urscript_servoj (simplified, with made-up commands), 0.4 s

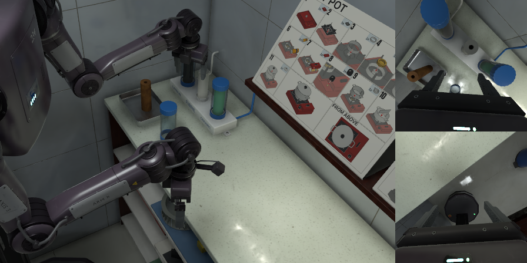R joints 8 -4 -27 98 -1 -107 28, 442 -30 175, 0 0 -100, 0 -100 0, 110. L joints 13 14 30 90 2 -99 33, 467 523 196, 7 15 -99, 92 -40 1, 82. Torso joints 891. Base. Camera 437 -746 1082, 4 74 -67, 100 -1 5
right: servoj([0.1379, -0.0747, -0.4743, 1.7127, -0.0108, -1.8684, 0.4899])
right: rq_move(0)
left: servoj([0.2232, 0.2429, 0.5286, 1.5640, 0.0295, -1.7354, 0.5682])
left: rq_move(66)
set_torso([0.891])
set_base([0.000, 0.000, 0.0000])

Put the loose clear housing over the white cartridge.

right: servoj([0.1393, -0.0754, -0.4746, 1.7105, -0.0108, -1.8676, 0.4902])
left: servoj([0.0477, 0.1897, 0.3866, 1.7813, 0.3218, -1.8973, 1.0485])
